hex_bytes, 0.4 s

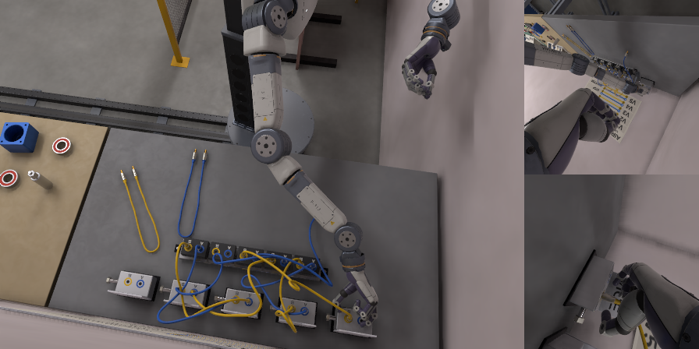R 224 1118 49, -45 44 -78, 87 3 -49, 33, tips 15 15 113, 15 83 117, 7 44 73, -10 41 64, -22 39 59. L 417 853 583, 14 -3 -99, 85 -50 14, 0, tips 14 -47 122, 22 -51 126, 4 -49 125, -13 -51 122, -28 -53 109. Base. Camera 1184, -1 92 38, 100 1 0

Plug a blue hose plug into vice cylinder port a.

84E7CB40A80080080067380176284080083F80E800800800800801811800800800800800800800800800FE8800800800800800800800800800800800800800800800800800800
